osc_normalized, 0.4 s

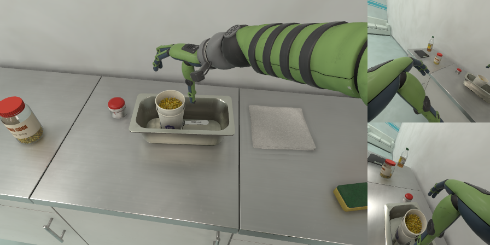R 882 -299 244, 33 4 -94, 93 16 33, 118, tips 15 -28 141, 23 110 144, 6 111 144. L 562 234 293, 30 -67 -68, -93 -37 -5, 118, tips 15 27 141, 23 -110 144, 6 -110 144. Camera 435 -1 675, 54 -39 -74, -60 -80 -1

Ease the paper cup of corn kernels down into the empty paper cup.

[-0.366, 0.030, 0.185, 0.000, 0.000, 0.000, -1.00, 0.000, 0.000, 0.000, 0.000, 0.000, 0.000, 0.000, 0.000, 0.000, -0.002, 0.001, 0.001, 0.000, 0.000, 0.000, -1.00, 0.000, 0.000, 0.000, 0.000, 0.000, 0.000, 0.000, 0.000, 0.000]
